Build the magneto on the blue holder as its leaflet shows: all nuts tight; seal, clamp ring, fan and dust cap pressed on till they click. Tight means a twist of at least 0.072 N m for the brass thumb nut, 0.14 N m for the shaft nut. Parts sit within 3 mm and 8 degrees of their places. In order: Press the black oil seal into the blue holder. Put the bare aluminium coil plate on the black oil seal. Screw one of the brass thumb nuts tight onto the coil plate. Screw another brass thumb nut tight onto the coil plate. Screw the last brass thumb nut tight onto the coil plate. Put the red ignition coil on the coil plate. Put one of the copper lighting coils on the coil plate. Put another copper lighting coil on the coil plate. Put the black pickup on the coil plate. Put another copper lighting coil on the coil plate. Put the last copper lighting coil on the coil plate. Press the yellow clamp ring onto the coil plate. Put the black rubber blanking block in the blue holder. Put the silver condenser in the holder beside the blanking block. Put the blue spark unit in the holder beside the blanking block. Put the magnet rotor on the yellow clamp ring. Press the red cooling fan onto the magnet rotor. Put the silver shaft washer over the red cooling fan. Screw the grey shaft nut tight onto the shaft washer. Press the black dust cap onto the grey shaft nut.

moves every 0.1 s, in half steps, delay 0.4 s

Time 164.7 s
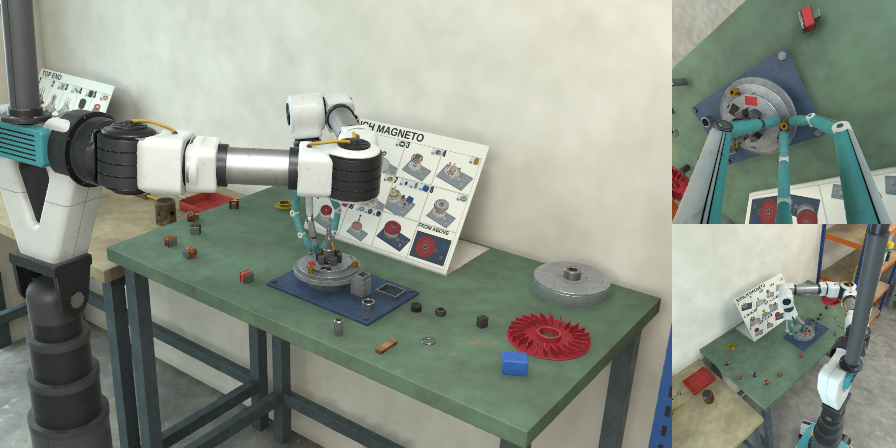C522 R493677659510597480513519597015t500486700i513508700m488507700e509609588

R496498500514636473500t500514495i483492493m516490493
R496498500514638471500i483492493
R498498500514638471500m515490493
R498498500514638471500
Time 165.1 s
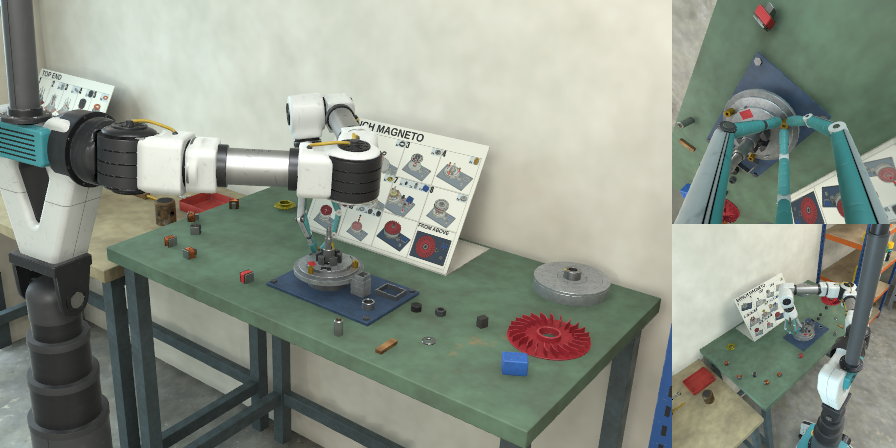C522 R494678659510597480558511581009t500489700i510505700m491505700e509609588

R498498500514638471500i483493493
R498498500514638471500e500498494
R498498500514638471500
R500496500514638471500
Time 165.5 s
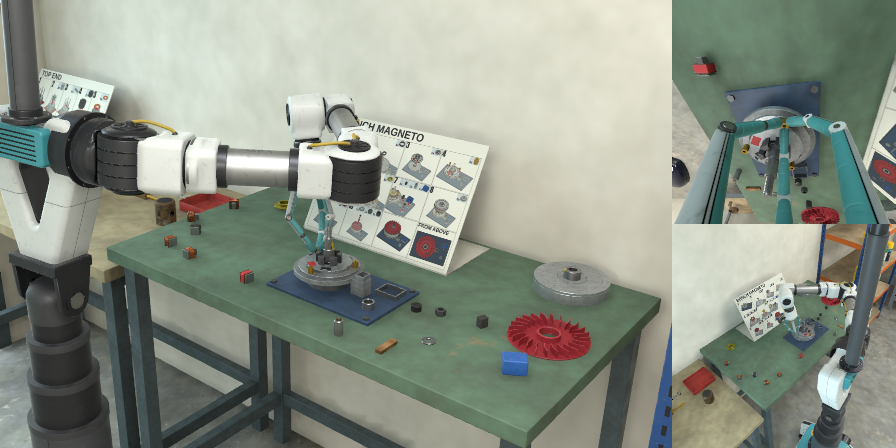C522 R493678659510597480599493514006t500491699i510505699m492505699e509610588

R500496498514638471500
R500496498514638471500
R498498498514638469500
R498498498514638471500
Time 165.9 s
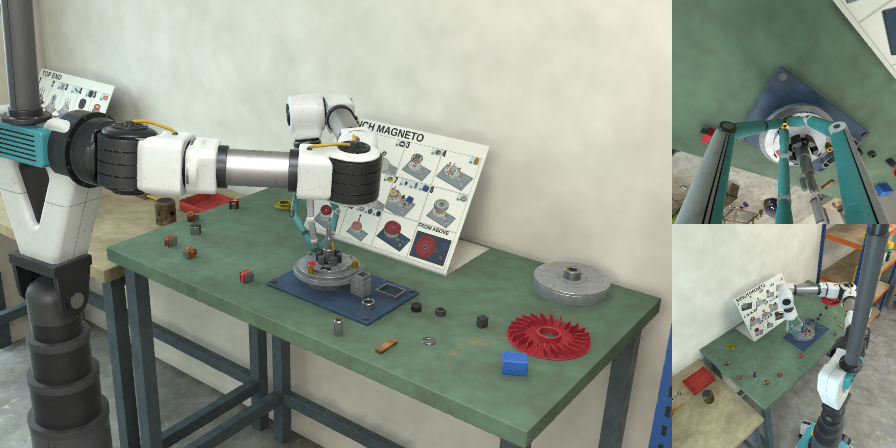C522 R493678659509597480575480437006t500491699i510505699m492505699e509610588

R498498498512638471500
R498498498512638471500e500500498
R498498496512638471500t500511496i482494493m513490494
R498496496514638471500
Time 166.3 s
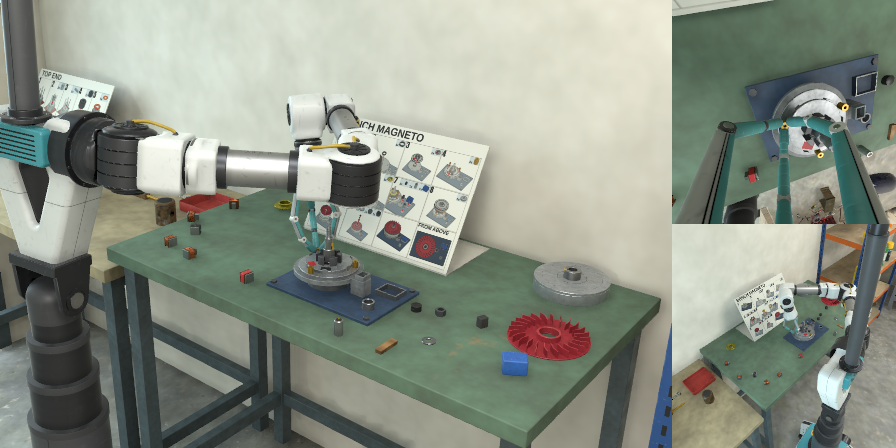C522 R493678660509598480503480402006t500491699i509505699m492505699e509611588

R498496496514638471500
R496496496514638471500i480495492m512488494
R496496498514638471500i480498493m512486494
R496498498514638471500
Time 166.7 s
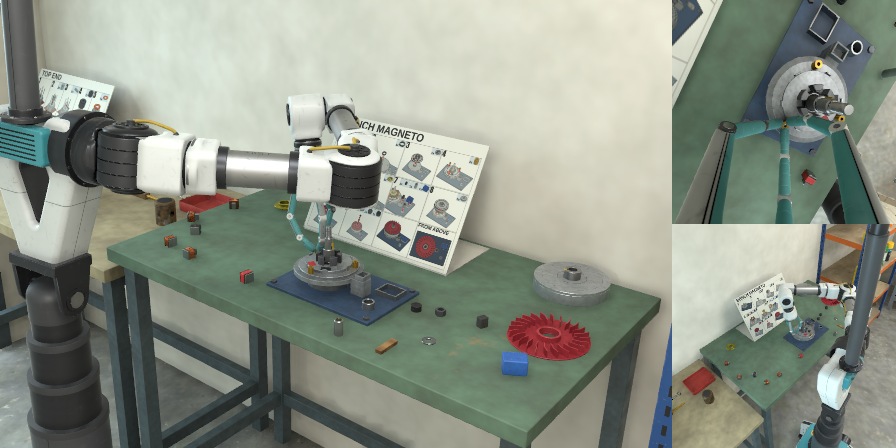C522 R493678660510598480421495438006t500491699i510505700m493505699e509612588

R496498498514638473500t500508497i485502495m506487496e498502500
R496496500512630473500m506486496
R496498500509592481500m505485496
R496498500505550490500
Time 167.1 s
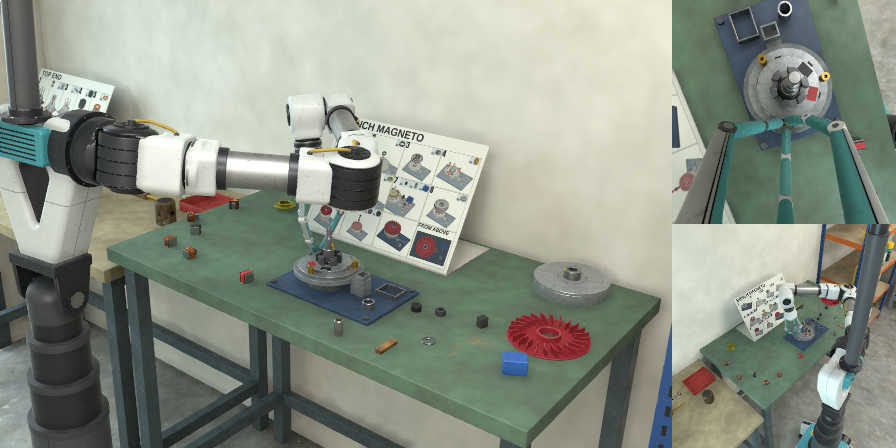C522 R494678660510598480401511505006t500491699i510502699m493508699e509613588

Rt501510497i484500495m506483495
Rt501512496i484500494m507481494
Rt501513495i483499494m509480493
Rt501513495
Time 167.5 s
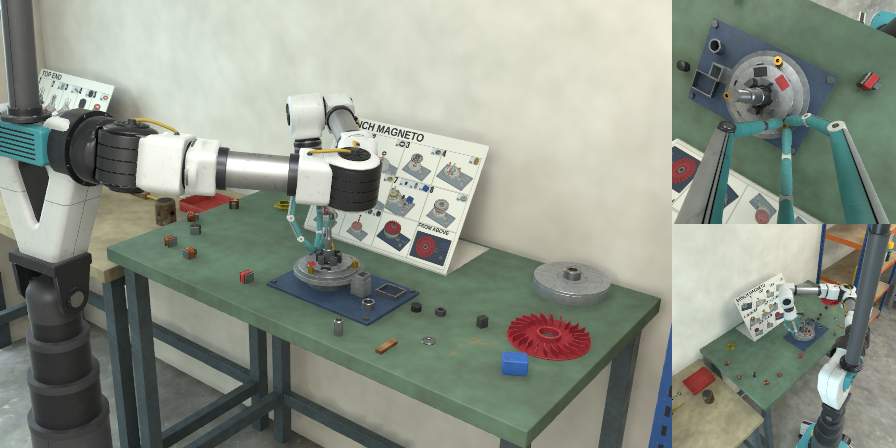C522 R493678659510597480432521570007t500490699i509504699m494508699e509613588

Rt500506498i492499497m505491497
Rt500499500i501500500m500500501
Rm499500500
Rt500498500i501501500m498500500
Rt500498500i501502500m497500500
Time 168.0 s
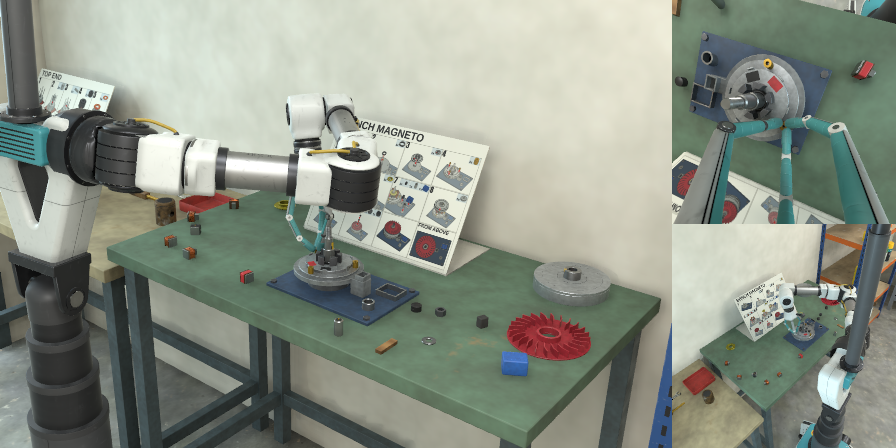C522 R493677659509598480438522576006t500491699i507505698m494508699e509613588

Rt500497500i501502500m496500500
Ri501502500
Rt500499500
R496496500498476504500
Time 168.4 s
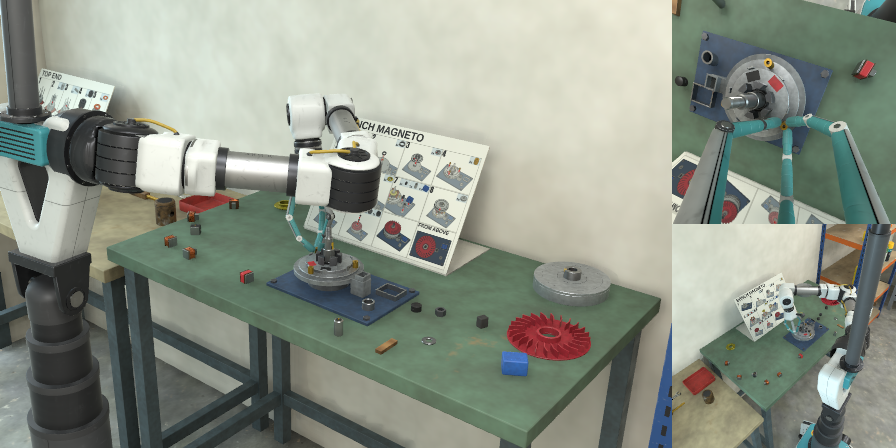C522 R493678659509598480438522576010t500488699i510505699m493510699e509613588

R496496500493432514500i501500500m499499500
R496494500489394521500i502500500m498498500
R498492500486372525500t500499500
R498492500486366527500
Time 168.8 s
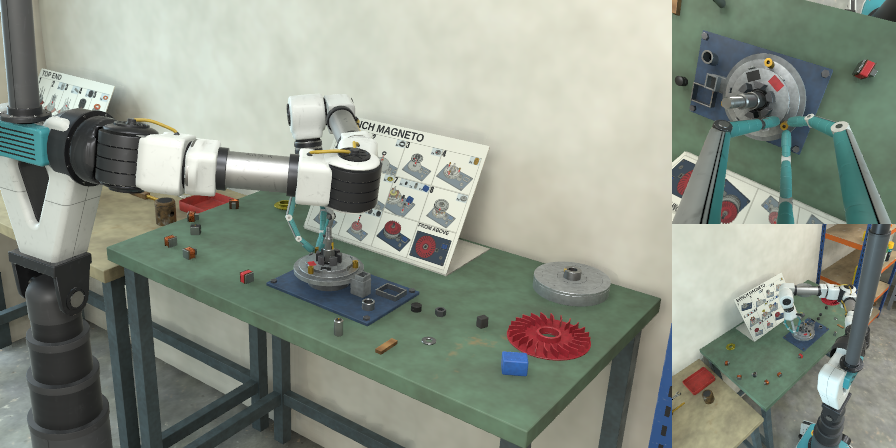C522 R494678659509598480436521574015t500486699i511507699m490510699e509613588

R498492500486364527500m499499500e502490492
R496496500486364527500e502490492
R496496500486364527500
R496496498486364529500
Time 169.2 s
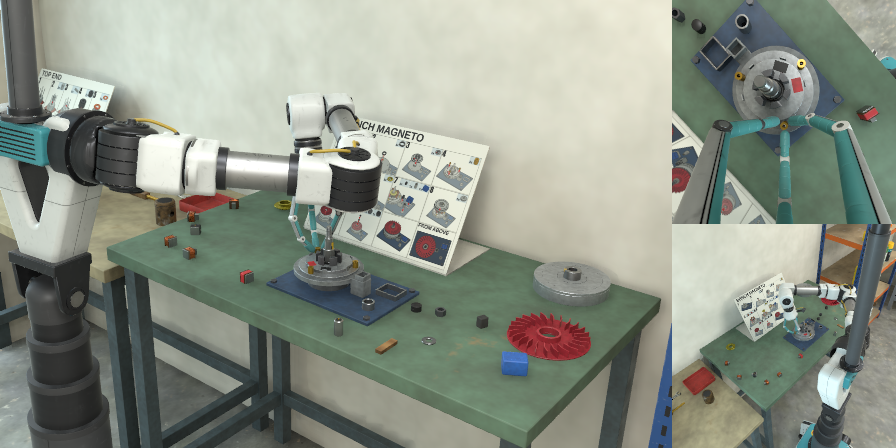C522 R494677659510597480405515526016t500485699i513507699m488508699e509613588

R496496498486364529500
R498498498486364529500
R498498500486362527500
R498498500486362527500e500490494
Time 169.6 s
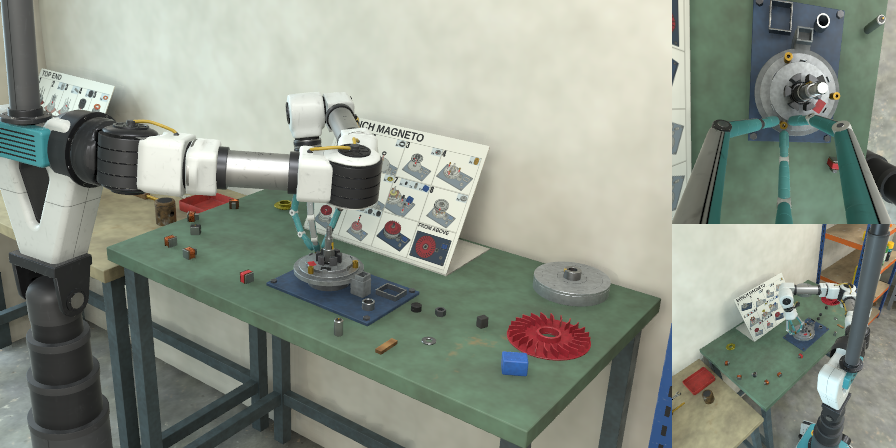C522 R493677659510597480420496440017t500485699i513507699m487507699e509612589

R496496500486362527500
R496496500486364527500
R496498500486364529500
R498498500486364529500
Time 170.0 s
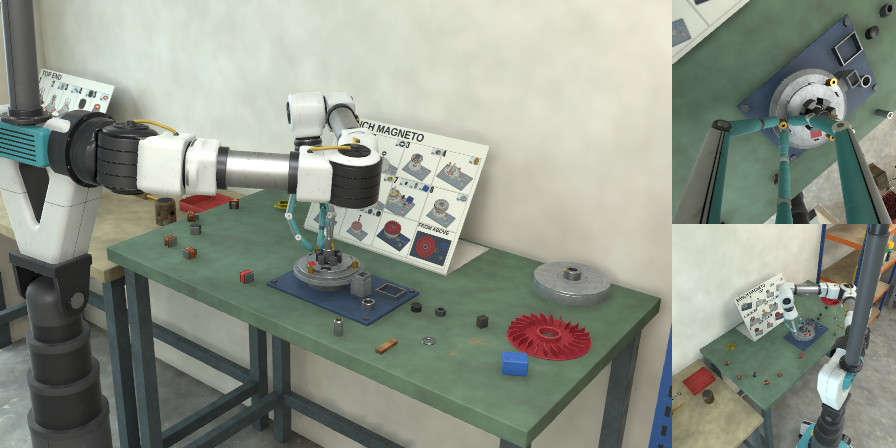C522 R494677659510597480479482404017t500485699i513507699m487507699e509612588

R498498500486364529500
R498500500489382523500
R498504500491414517500
R496504500495448510500
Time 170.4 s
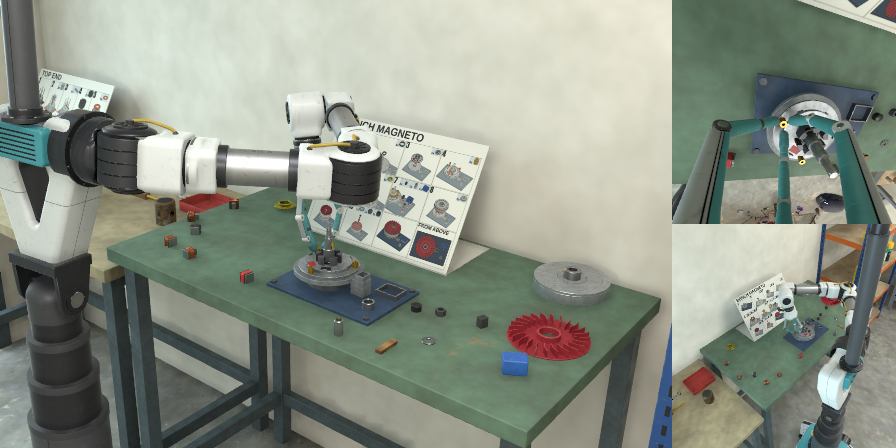C522 R493677659510597480558478421017t500485699i513507699m487507699e509610588

R496502500
R496500498500490502500
R498498498
hold
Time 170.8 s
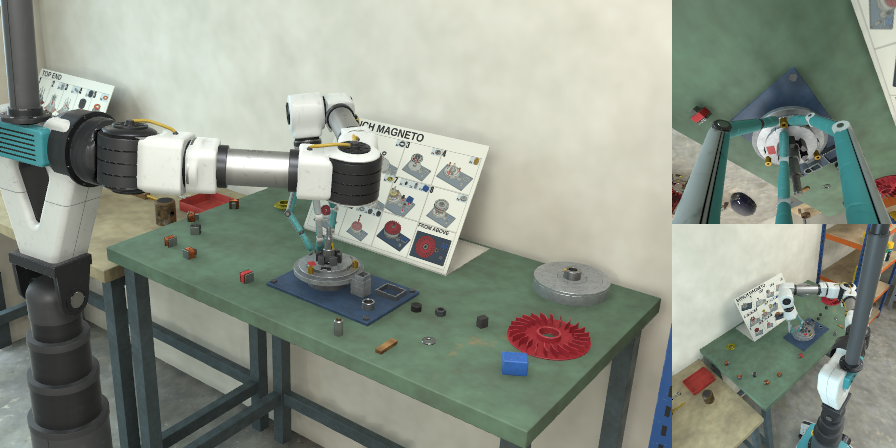C522 R494677659510597480596485476017t500485699i513507699m487507699e509611588

hold
R496498500500510498500t500502500i498500500m502499500
R496498500502526494500t500504500i496498500m504498500
R496498500507564486500e500494496
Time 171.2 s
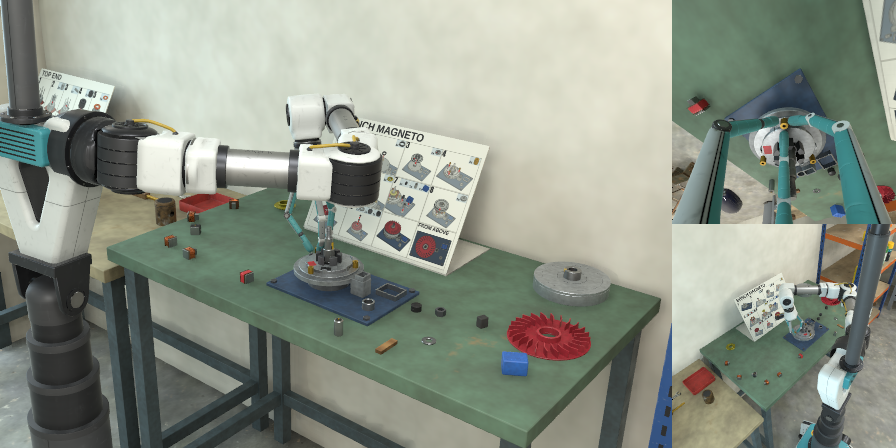C522 R494678659510598480597486481017t500485699i513507699m487507699e509611588

R498496500511602479500t500504500i497498500m504498500
R498496500514628473500t500504500i501500500m500499500
R498498500514638471500t500501500i497499499m502498499
R498498500514642471500t500506497i491496496m508494496
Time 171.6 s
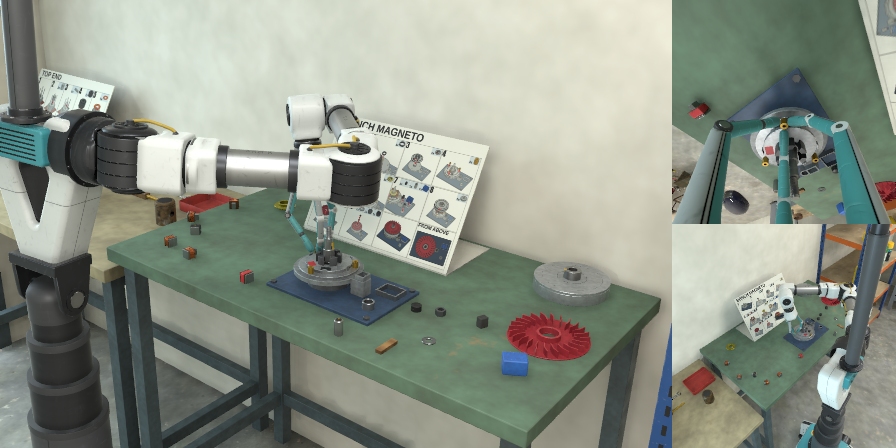C522 R493678659510597480593484466011t500488699i510506699m490506699e509611588

R498498500514644471500t500511495i484492493m515492493
R496498498514644471500t500513495i482492493m517490493
R496496500514636471500t500510497i485495495m512490495
R498496500509596479500t500508497i487498496m506489496
